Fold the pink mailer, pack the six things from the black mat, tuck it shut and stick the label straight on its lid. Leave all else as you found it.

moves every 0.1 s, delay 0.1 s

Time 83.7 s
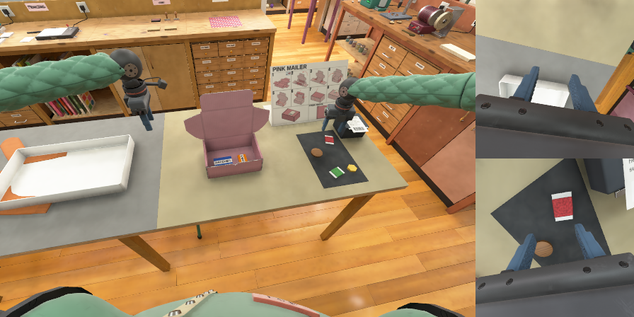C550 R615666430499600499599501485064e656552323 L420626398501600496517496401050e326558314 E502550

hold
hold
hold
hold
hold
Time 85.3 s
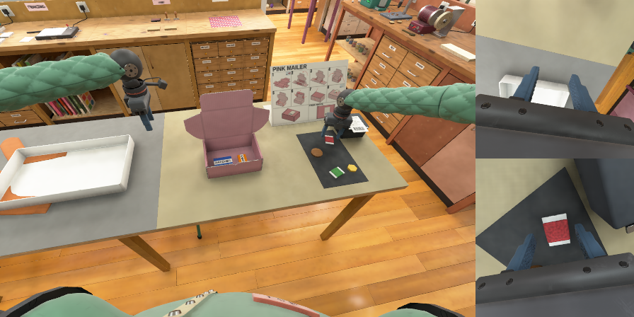C550 R619682434499600500598501481064e651561327 L420626397501600496517496401050e326558313 E502550

R499510498
R501506498
R501502499
hold
R500499499500500500495
hold
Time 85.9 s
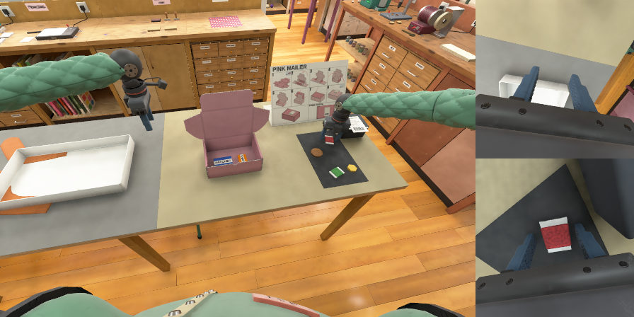C550 R618686434499600500598501481064e650565328 L420626398501600496517496401050e326558314 E502550

hold
R500499499500500500495
hold
R500499499500500500495
hold
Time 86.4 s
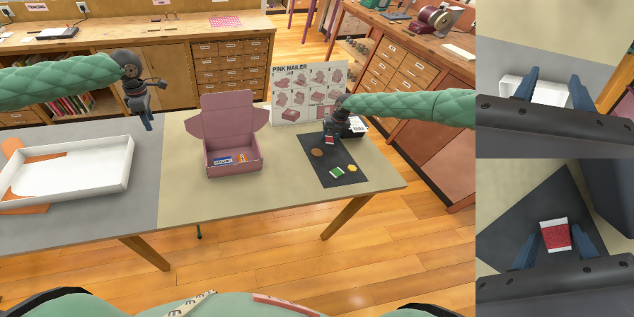C550 R618686434500600500598500481054e650565328 L420626398501600496517496401050e326558314 E502550

R500499499501500500495
hold
R501498499500500500495
hold
R500498499500500501495
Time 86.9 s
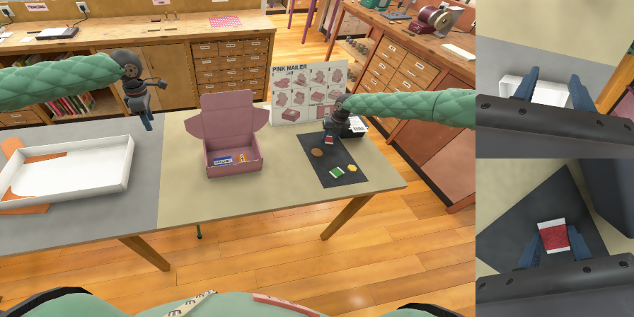C550 R618686434500600500598500481041e650564328 L420626398501600496517496401050e326558314 E502550

hold
hold
hold
hold
R500490499
R497480498e495495506
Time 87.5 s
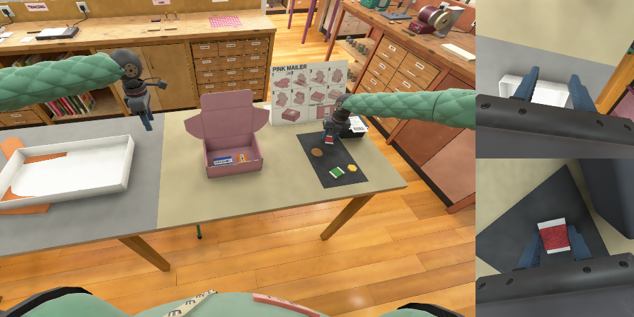C550 R618686434499600500598501481041e650565328 L420626398501600496517496401050e326558314 E502550

R481473493e495486506
R462472487500499500500
R445475483500497499500
R439480481499496500500e484493515
R434483480499495500500e481492516
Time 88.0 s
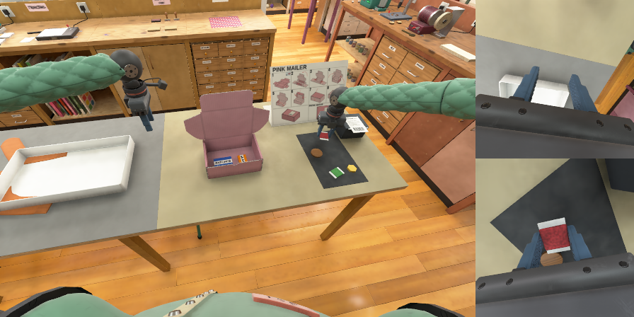C550 R605675430499600501598501482041e651557328 L420626397501600496517496401050e326558314 E502550

R434483480500494500500e478493519
R435484479500494500500e477495519
R437485478499494501500e475498520
R435482479500493501500e472495521
R435484479500493500500e469495522
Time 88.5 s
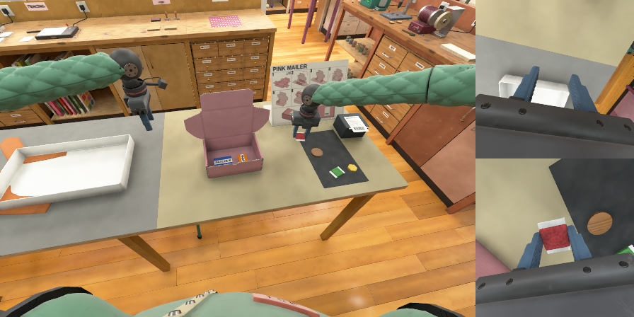C550 R571666420500600500600500492041e644549335 L420625398501600496517496401050e326558313 E502550

R437486480500494500500e466497523
R436487480500493500500e464499523
R435489480500493501500e462502523
R434491480500494501500e459504523
R434496480500494500500e454507524
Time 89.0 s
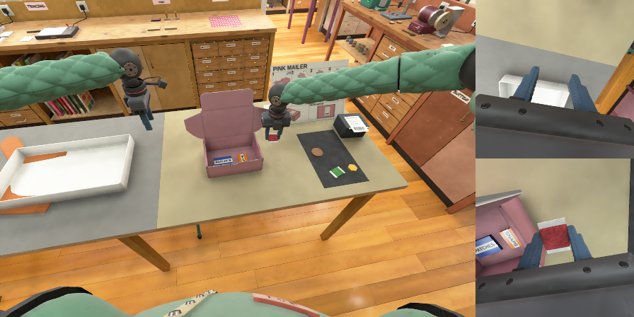C550 R537659411500600500600500505041e629545345 L420625398501600496517496401050e327558314 E502550

R435499481500494500500e452508523
R433500481500494501500e446508523
R435505481500494501500e445514521
R437510482500495500500e445518519
R442515484500497500500e446521515 Le504501506
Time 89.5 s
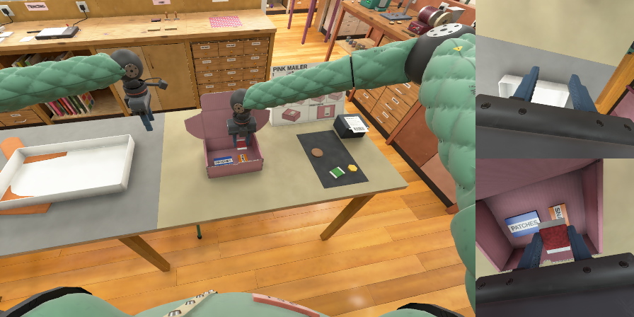C550 R501660402499600500599501516041e606547357 L420626397501600496517496401050e327558314 E502550

R460532488e458531510
R483541494e472534505
R498537498
R502524499
R502515499
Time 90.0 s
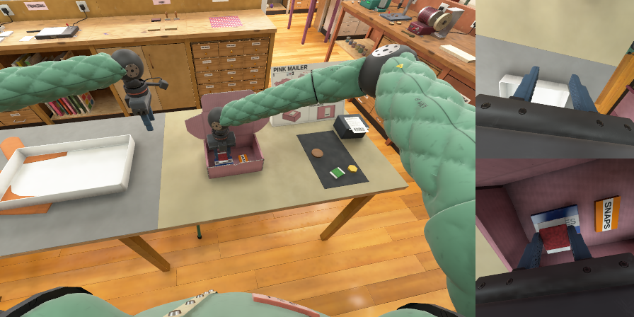C550 R484677398500600499598500518041e590559361 L421626397501600496517496401050e328558314 E502550

R501511499
R500507499
hold
R501499499
hold
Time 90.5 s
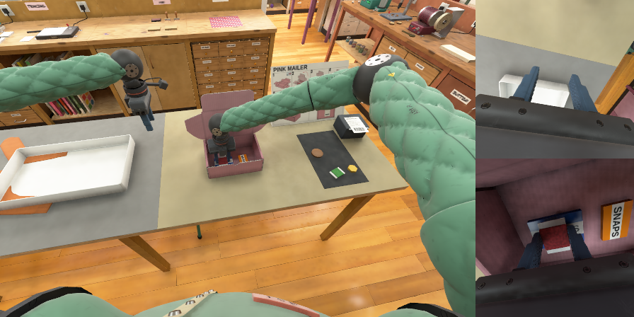C550 R484682398500600500598500518041e588563361 L421626397501600496517496401050e328558314 E502550

hold
hold
R502498499
hold
hold
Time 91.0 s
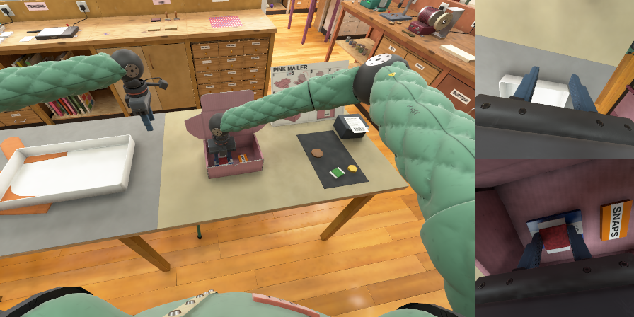C550 R484682398500600500598501518041e588563361 L421626397501600496517496401050e328558314 E502550

hold
R501499498500500500512
hold
hold
R501498499
R501493499
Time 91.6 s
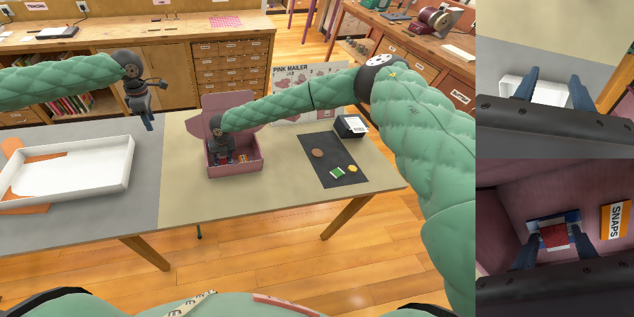C550 R485682398500600500598500518053e589563361 L421626397501600496517496401050e328558314 E502550

R501485499
R501471499e500487501
R501454499e503476501
R515448498500499500500e517472498 Le504505505
R539461494500498500500e537478492
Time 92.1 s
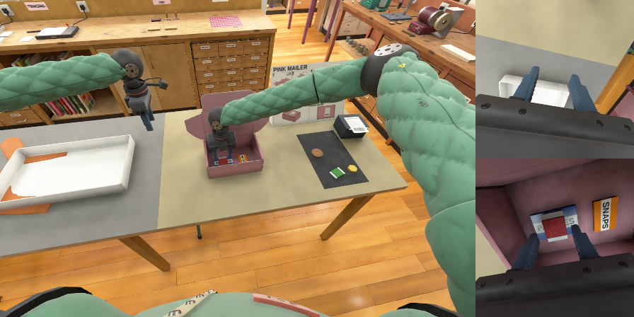C550 R485671398500600500598501518053e591555361 L421626397501600496517496401050e328558314 E502550

R560477492500497500525e550486486 Le504502506
R568488491500496500500e553493482
R570492491500495500500e553493479
R569496490499495500500e551496477
R568499490499495500500e551499474
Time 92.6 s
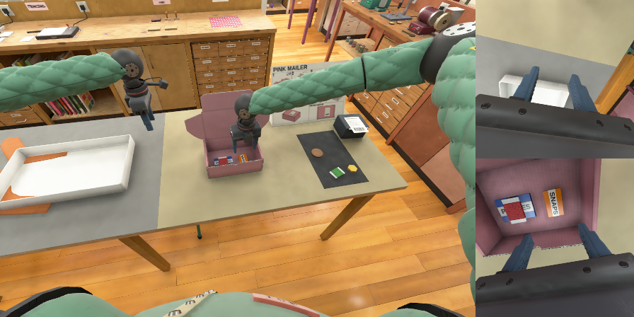C550 R512659394499600501597501524078e617544352 L421626398501600497517496401050e327558314 E502550

R568499491500495500500e549499472
R569501491500495499500e547500470
R570502491500494499500e544500469
R568503491500494500500e541503468
R567504492500494500500e539504467
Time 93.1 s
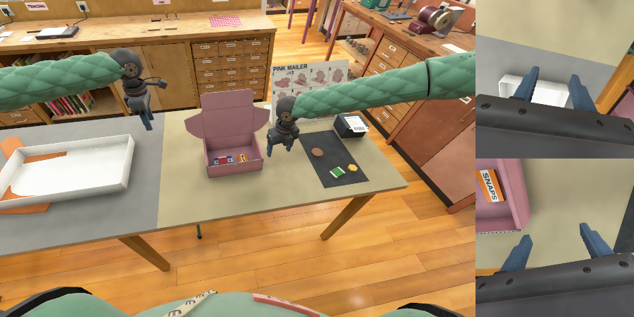C550 R547659389499600500594501534078e644541335 L420625398501600496517496401050e327558314 E502550

R568507491500494500500e541517462
R569506491500494500500e540520459
R568506491500495500500
R568505492500495499500
R566504492500495499500e525503466
